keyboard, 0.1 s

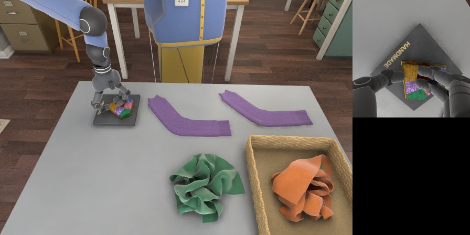R -268 694 723, 0 100 -1, 76 0 65, 24, tips 0 -26 159, 15 22 160, -15 20 160. Camera 726, 0 73 69, 100 0 0

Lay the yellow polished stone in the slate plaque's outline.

> z3 thumb 0 -1 0 middle 0 1 0
